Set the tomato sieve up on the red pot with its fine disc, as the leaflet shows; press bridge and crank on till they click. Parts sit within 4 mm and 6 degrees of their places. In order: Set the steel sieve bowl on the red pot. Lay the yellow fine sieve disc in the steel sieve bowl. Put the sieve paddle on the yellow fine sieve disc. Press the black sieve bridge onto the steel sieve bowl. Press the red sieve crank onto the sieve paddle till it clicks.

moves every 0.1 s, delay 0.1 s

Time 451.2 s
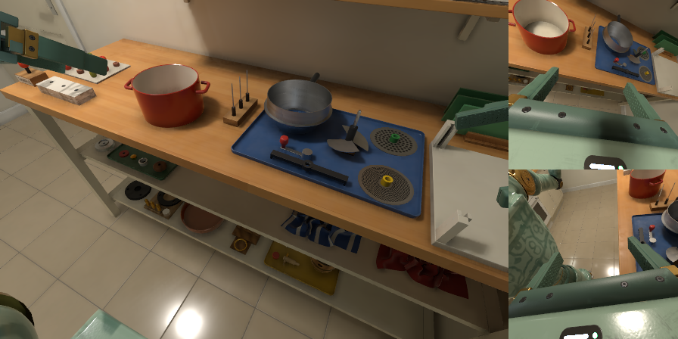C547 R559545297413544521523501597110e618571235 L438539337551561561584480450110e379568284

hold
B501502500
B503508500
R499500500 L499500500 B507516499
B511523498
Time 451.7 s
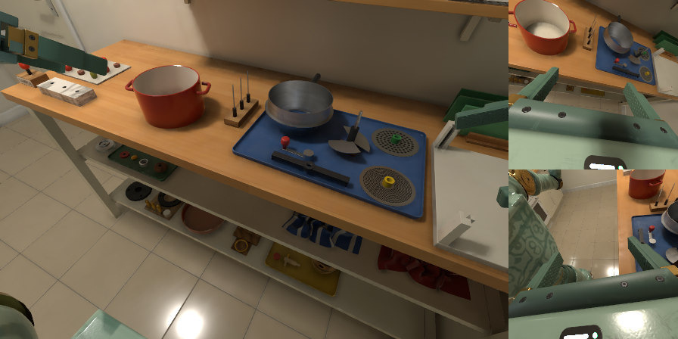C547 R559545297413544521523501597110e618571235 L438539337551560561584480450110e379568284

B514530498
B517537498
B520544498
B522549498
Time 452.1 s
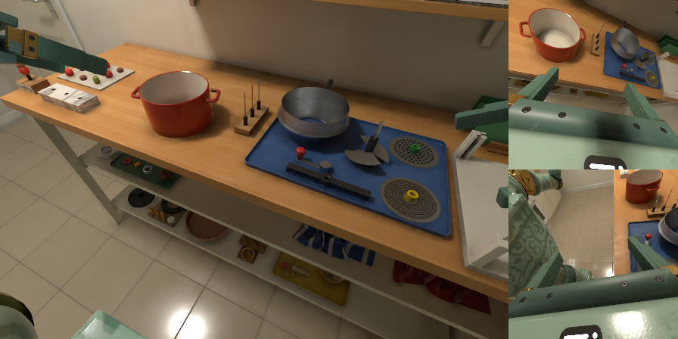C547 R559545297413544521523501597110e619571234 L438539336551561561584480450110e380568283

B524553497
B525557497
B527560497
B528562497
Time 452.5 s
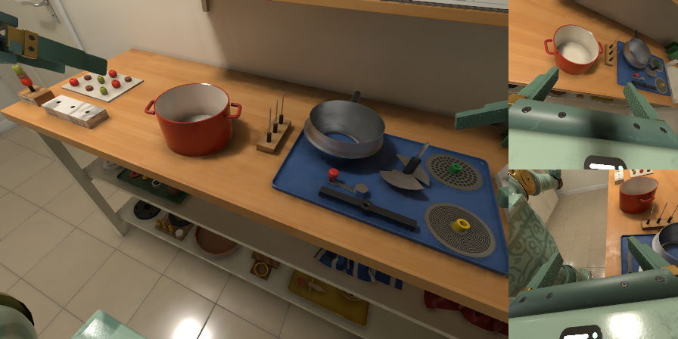C547 R559545297413544521523501597110e620571233 L438539336551561561584480450110e381568282

B528563497
B528562497
B528561497
B527560497
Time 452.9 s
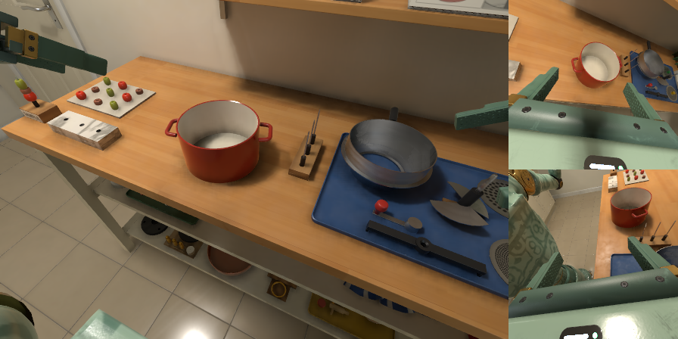C547 R559545297413544521523501597110e621571233 L438539336551561561584480450110e381568281

B526557497
B524554497
B522549497
B519542498
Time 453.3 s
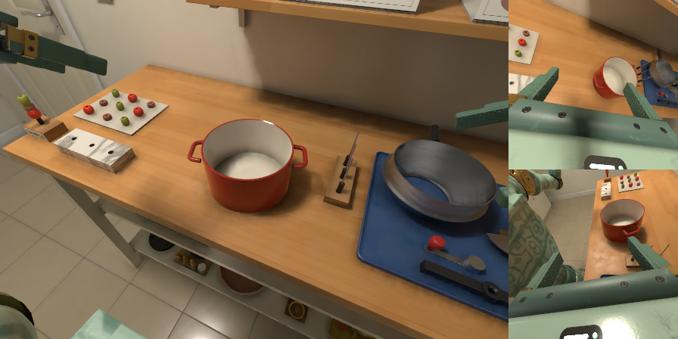C547 R559545296413545520523501597110e620571233 L438539336551561561584479450110e381568282

B517536498
B514530498
R501499499 L501499499 B510523499
B506515499
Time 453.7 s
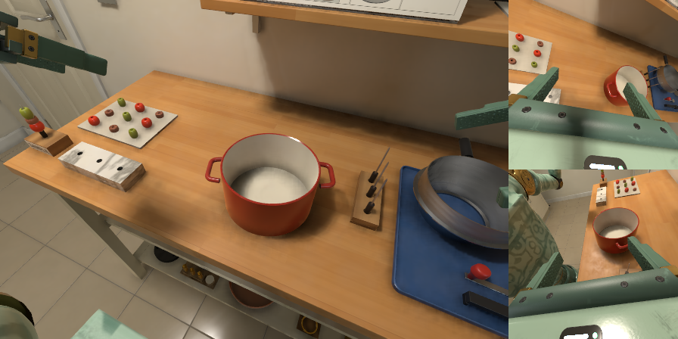C547 R559545297413545520523501597110e619571234 L438539336551561561584479450110e380568283

B503507500
hold
hold
hold
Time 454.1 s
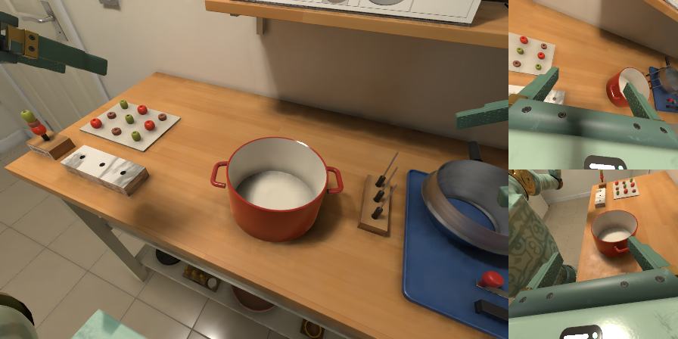C547 R559545297413544521523501597110e618571235 L438539337551561561584480450110e379568284

hold
R500498499 L500498499
R500492499e507484492 L500492499e496490495
R499484498e511467486 L499484498e493480490
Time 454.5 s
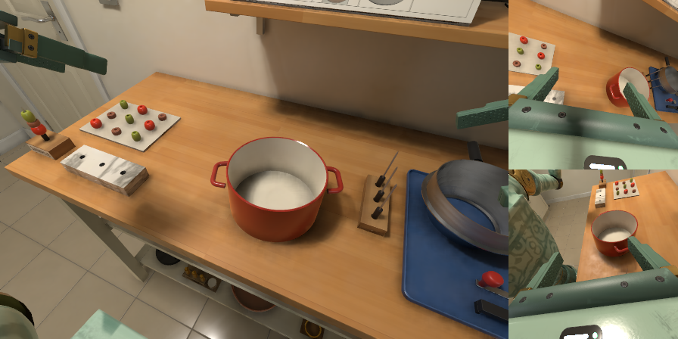C547 R559544297413544520523501597110e618571235 L438538336551561561584479450110e379567284

R499476497501500500500e509461486 L499477497501500500500e493472490
R500473498e506461490 L499473498e493469493
R500476501e504465492 L500476500e494471495
R500481501e502471493 L501481501e496476495
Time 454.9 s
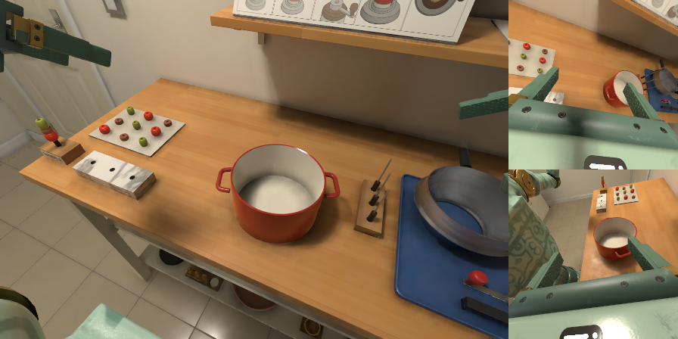C547 R561542299413544521523500597110e623564233 L439537339551560562584480450110e377565284

R500484501e500475494 L500483501e497479495
R501486500e500475493 L500486500e498481494
R501493500e501482493 L501493500499500500500e499489494
R500499501499500500500e501492497 Le500496497
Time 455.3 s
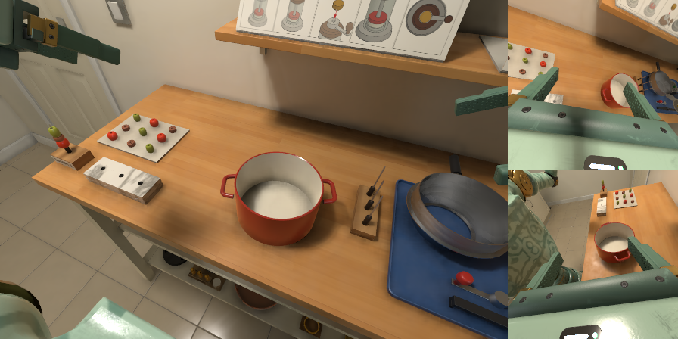C547 R562544303413544521523500597110e625560233 L441539343551560561584480450110e377563285

R500500501 L500500501
hold
hold
R500499499
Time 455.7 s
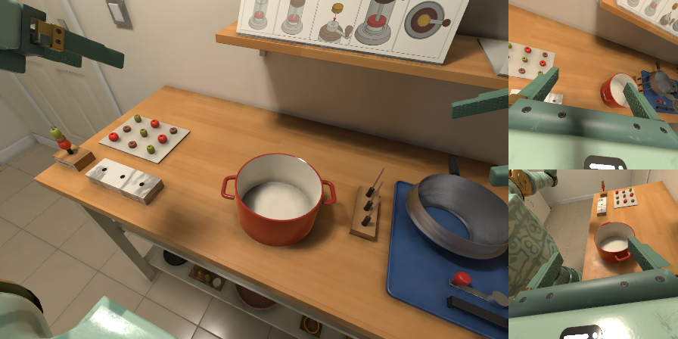C547 R562545303413544520523501597110e625559232 L441540343551561561584479450110e377563284

R504504503499503499500
R514517514493511495500
R533537526486523491500
R555555534481535487500
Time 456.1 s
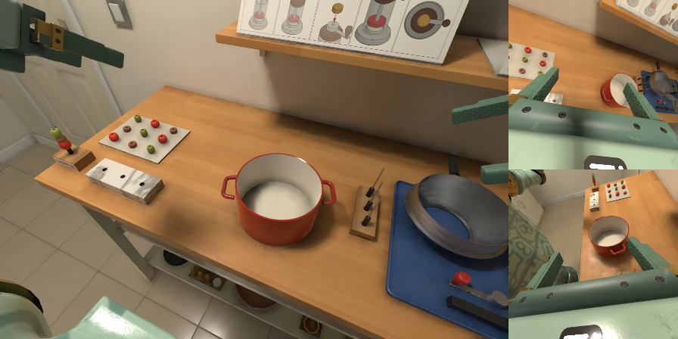C547 R567551307418551527535507593110e626558232 L441539343551561561584479450110e377563284

R579568533478544484500e510489478
R597571523479549482500e510488476
R606565508483549481500e509489474
R600553494488543483500e507491477
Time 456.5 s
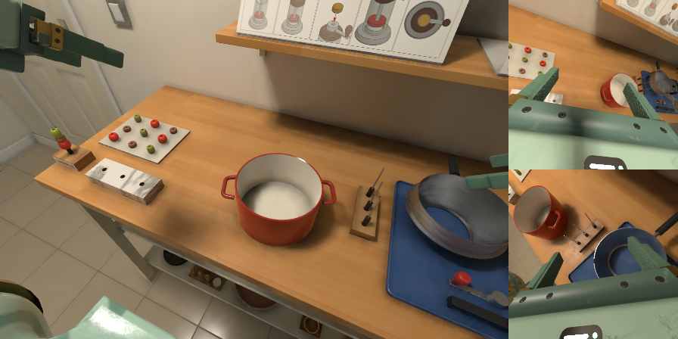C547 R597576319453575547582516555110e629555223 L441539343551561561584479450110e377563284

R583537487492534485500e505493481
R554522488496522489500e503496488
R524509494498510495500
R507502498
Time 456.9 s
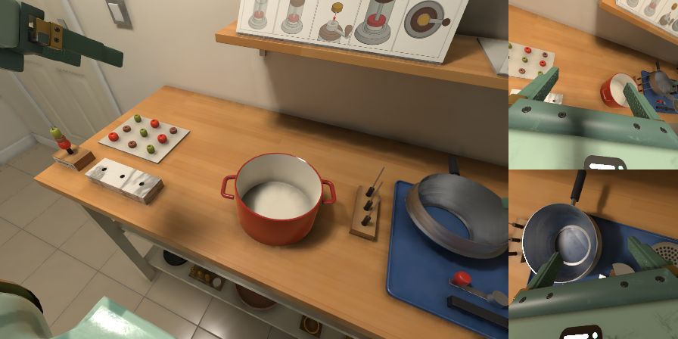C547 R633594315496587550600501506110e631552216 L441539343551561561584480450110e377562284

R501499499500501499500
hold
R500500500500500500460
R499506503500500500460
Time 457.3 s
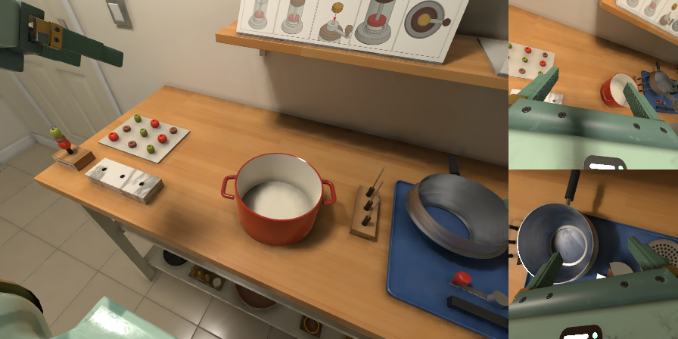C547 R634594314498587549600500504110e632552215 L441539343551561561584480450110e377562284

R498514508500500500460
R497521512500499500471
R497525515
R498525514
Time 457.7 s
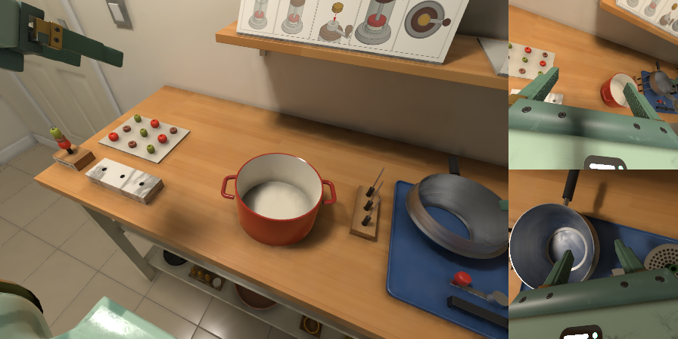C547 R633601319497587549600500505070e631554218 L441539343551561561584479450110e377562284

R499522513501500499460
R499517510501500499460
R499513507500500500485
R500508504
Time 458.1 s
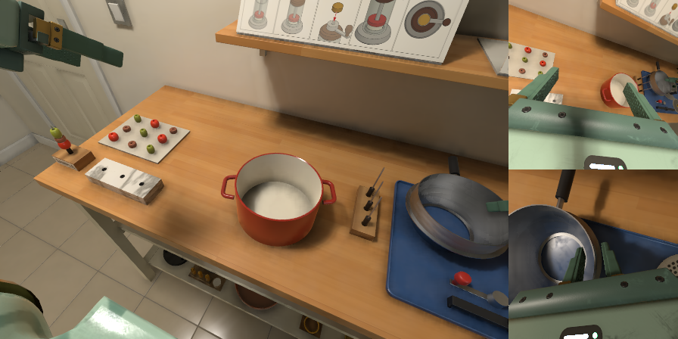C547 R633610324498587550600500505022e628559224 L441539343551561561584479450110e377562284

R500503501
hold
hold
R500499500
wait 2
R500498500
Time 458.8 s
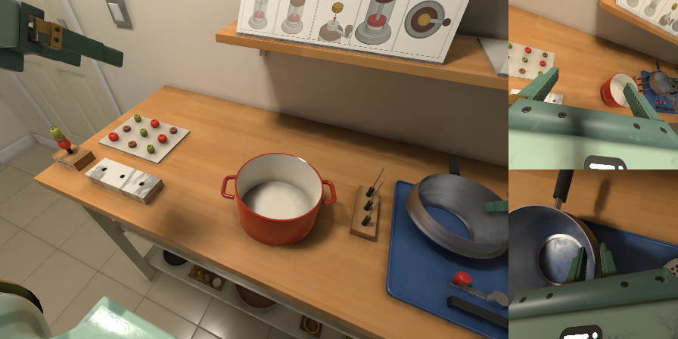C547 R633612325498587550600500505022e627560225 L441539343551561561584479450110e377562284

hold
hold
R500500500500500500477
hold
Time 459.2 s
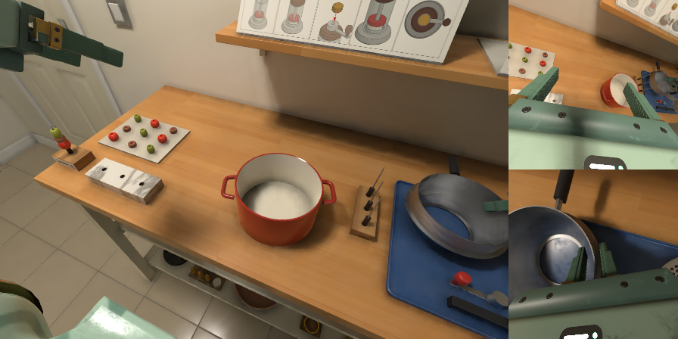C547 R633612325498587550600500505022e628560225 L441539343551561561584479450110e377562284

hold
hold
R500499499
R499491499
R498480498
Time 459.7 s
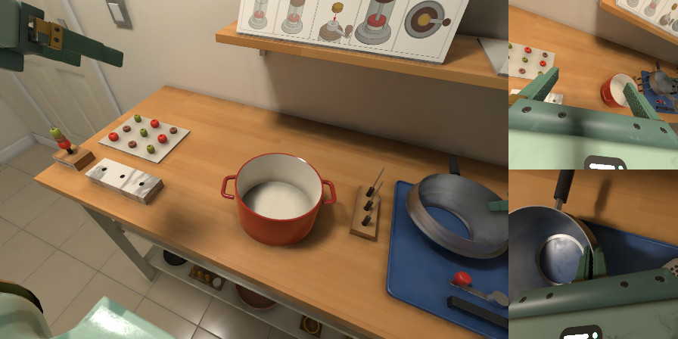C547 R633612325498587550600500505003e627560225 L441539343551561561584479450110e377562284

R495469494
R490461488501499501500
R487454491501497501500
R487448498500496501500
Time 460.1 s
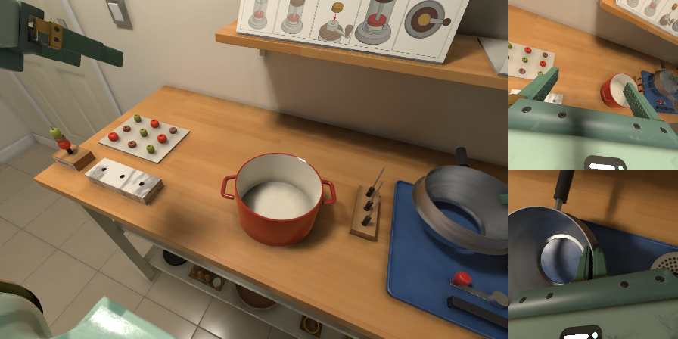C547 R630600322498587550600499506003e630555222 L441539343551561561584479450110e377562284

R480450505500495501500
R470455510501495501500
R459467514501495501500
R452479516500495501500
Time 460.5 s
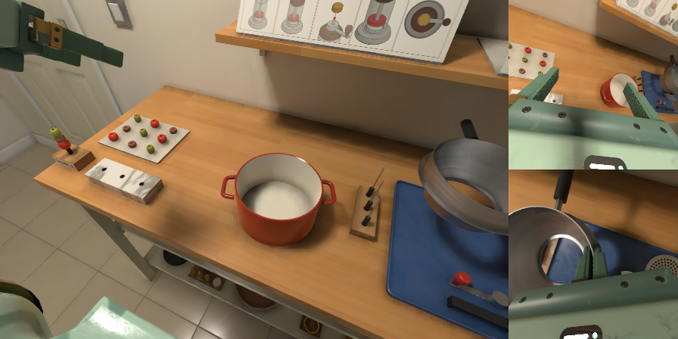C547 R621580324495587549599499513003e630547226 L441539343551561561584480450110e377562284

R448490517500494501500
R446496517500494502500
R446498514500495502500
R445498512501495501500
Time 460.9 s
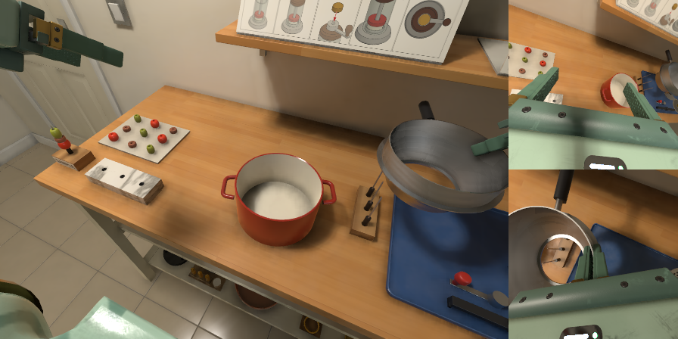C547 R599575331491587549598499521003e626545238 L441539343551561561584480450110e377562284

R445499511501494501500
R445499510500494501500
R445500509500494501500
R446502509500494501500
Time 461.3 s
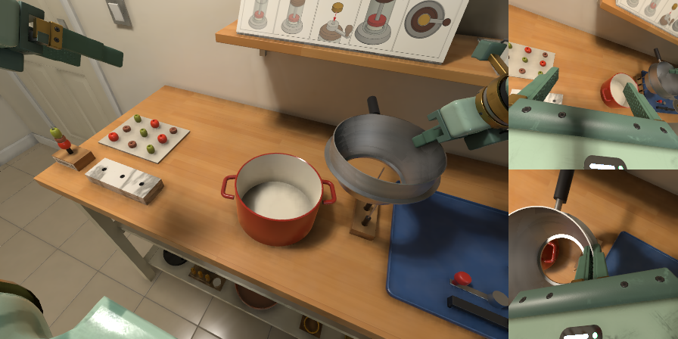C547 R578575336487587548596499527003e618545250 L441539343551561561584480450110e377562284

R446504509500495502500
R447505509500495501500
R450507508500495501500
R456507507500496501500
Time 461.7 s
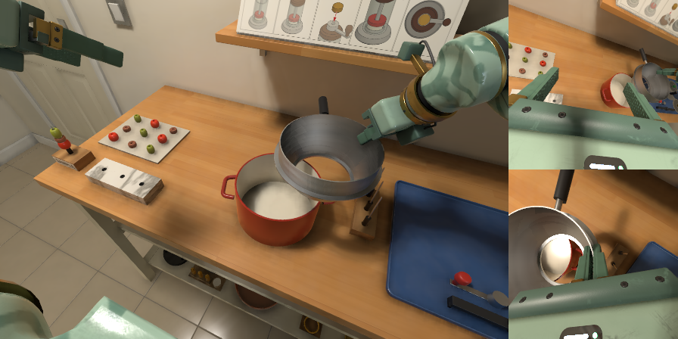C547 R551577341483587547593499536003e607545263 L441539343551561561584480450110e377562284

R464507505500497501500
R472505503
R483503501500499502500
hold
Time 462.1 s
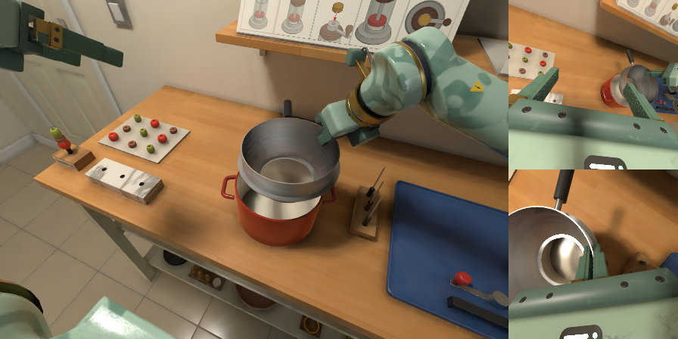C547 R535580344482587546592499540003e597546270 L441539343551561561584480450110e377562284

hold
hold
hold
hold
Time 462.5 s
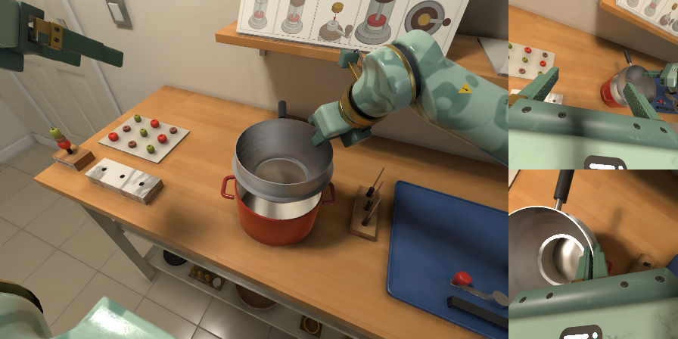C547 R533581344480587546592499540003e596547271 L441539343551561561584479450110e377562284

R499499499
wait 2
R500507499500500502500
R500517498
R500523498499500502500
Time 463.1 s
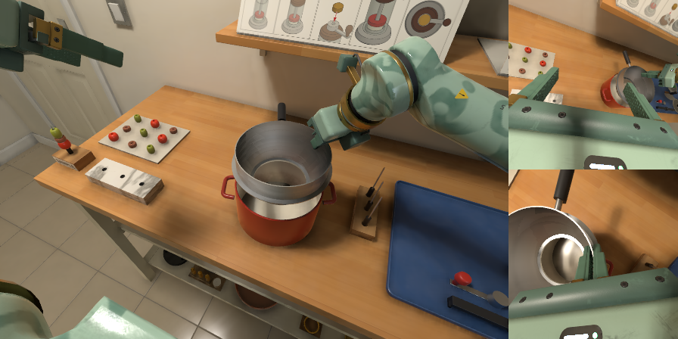C547 R533584344480586546592500540003e596548270 L441539343551561561584479450110e377562284

R500523499
R500520500e498517497
R500516499
R500512499
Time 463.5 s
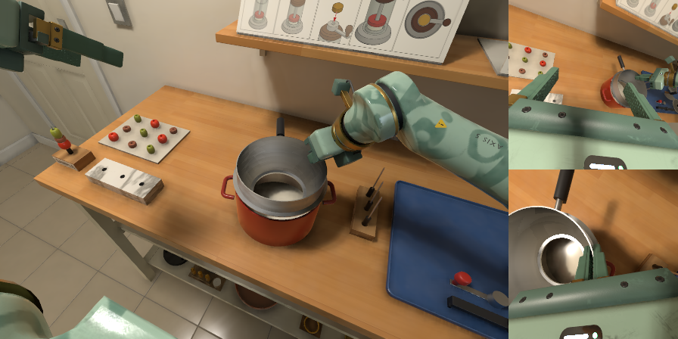C547 R533593344479587545592501540003e596555269 L441539343551561561584479450110e377562284

R500509499
hold
hold
R499498499
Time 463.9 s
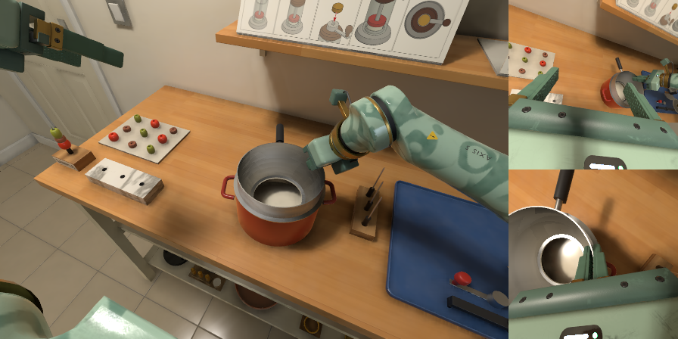C547 R533598344479587545592501540003e595558269 L441539343551561561584479450110e377563284

hold
R500499499500500500522
R500499499
hold
hold
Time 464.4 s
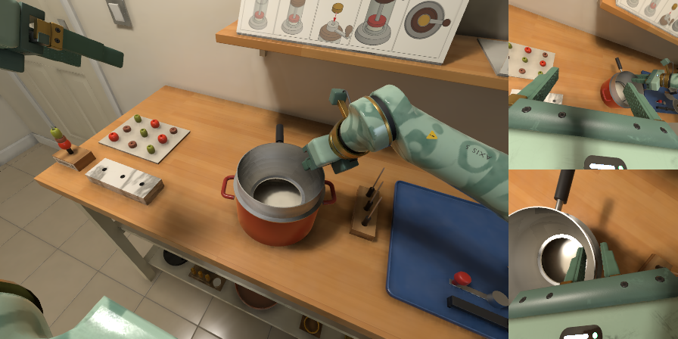C547 R533597344479587545592501540025e595558269 L441539343551561561584479450110e377563284

R500498500
R501487498
R503474495
R510468491
